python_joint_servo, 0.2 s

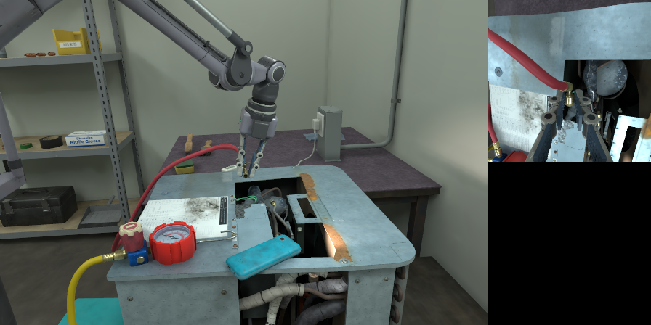R joints -31 54 127 15 98 119, 442 335 59, -24 15 -96, 97 7 -24, 15. Camera 418 -401 332, 2 94 -33, 100 -4 -5
arm.servo_j([-0.540, 0.951, 2.225, 0.262, 1.703, 2.076])
arm.gripper.move(0.015)

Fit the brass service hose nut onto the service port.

arm.servo_j([-0.473, 1.075, 2.144, 0.312, 1.742, 1.998])
arm.gripper.move(0.010)
